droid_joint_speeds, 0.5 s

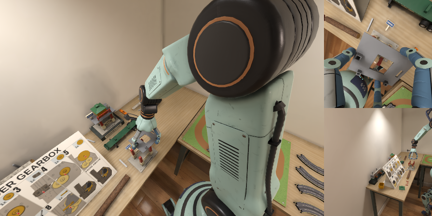R joints -8 12 124 21 44 57, 342 116 166, -12 25 -96, 40 -87 -28, 113, tips 0 -66 148, 57 31 147, -55 30 147. Torso joints 289. Base. Camera 42 174 719, 59 -31 -74, -46 -89 0

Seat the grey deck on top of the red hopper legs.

[-0.02, 0.05, 0.01, 0.02, -0.06, -0.02, 0.31, 0.000, 0.000, 0.000, 0.000, 0.000, 0.000, 0.000, 0.000, 0.000, 0.000, 0.000, 0.000, 0.000]
